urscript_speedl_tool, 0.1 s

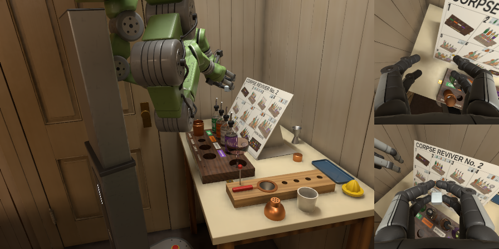R 165 231 1051, 61 56 56, 68 0 -73, 0, tips 19 -10 143, 18 6 142, -18 18 146, -18 -18 146. L 145 263 1266, 38 91 20, 47 0 -88, 65, tips 18 40 147, 18 -41 147, -18 -40 147, -18 40 147. Base. Camera 529, -3 36 93, 100 7 0

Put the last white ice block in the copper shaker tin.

speedl(in_tool([-0.146, -0.236, 0.030, 0.35, 0.00, -0.33]), a=5) # right
rq_move(255) # right
set_thumb([0.000, 0.000, 0.000]) # right
set_index([0.000, 0.000, 0.000]) # right
set_middle([0.000, 0.000, 0.000]) # right
set_ring([0.000, 0.000, 0.000]) # right
speedl(in_tool([0.000, 0.000, 0.000, 0.00, 0.00, 0.00]), a=5) # left
rq_move(124) # left
set_thumb([0.000, 0.000, 0.000]) # left
set_index([0.000, 0.000, 0.000]) # left
set_middle([0.000, 0.000, 0.000]) # left
set_ring([0.000, 0.000, 0.000]) # left
set_base([0.000, 0.000, 0.00])
